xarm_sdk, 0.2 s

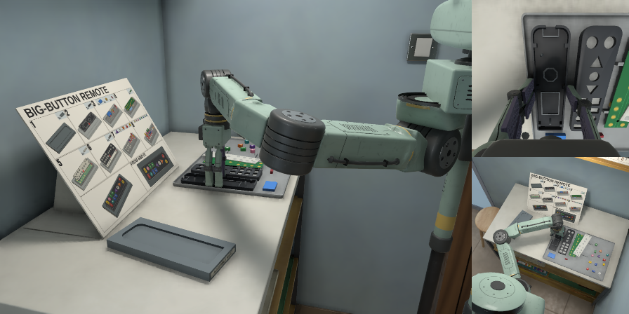R 706 -50 30, 0 0 -100, -3 -100 0, 57. Camera 444 846 419, 22 -92 -34, -97 -23 0
arm.set_servo_cartesian([705.6, -50.1, 29.5, -179.7, 0.2, -1.7])
arm.set_gripper_position(404)

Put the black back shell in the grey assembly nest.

arm.set_servo_cartesian([705.4, -49.2, 48.5, -179.7, 0.2, -1.7])
arm.set_gripper_position(335)
